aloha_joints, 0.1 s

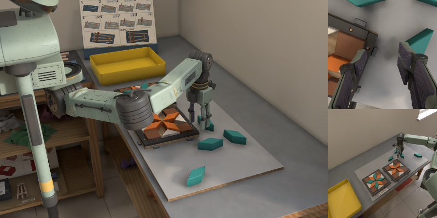R joints 69 102 -83 106 -77 93 15, 687 -118 97, 0 0 -100, 39 -92 0, 52. Torso joints 618. Base. Camera 108 -1287 886, 31 81 -49, 93 -36 -1
[1.204, 1.779, -1.449, 1.857, -1.336, 1.624, 0.269, 0.44, 0.618, 0.000, 0.000, 0.000]

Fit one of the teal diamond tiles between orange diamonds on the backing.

[1.228, 1.772, -1.475, 1.783, -1.358, 1.619, 0.268, 0.44, 0.618, 0.000, 0.000, 0.000]
